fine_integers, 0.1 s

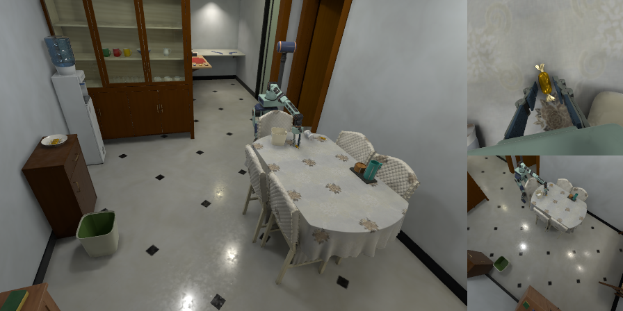R 792 16 795, 21 3 -98, 16 -99 0, 40. Base. Camera 2700 -1173 2031, -80 23 -55, 24 97 6
79193,1641,79535,-30963,-2503,-3269,4036,0,0,0

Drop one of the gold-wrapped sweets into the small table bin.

79254,1599,79148,-30969,-2507,-3289,4035,-18,-24,3
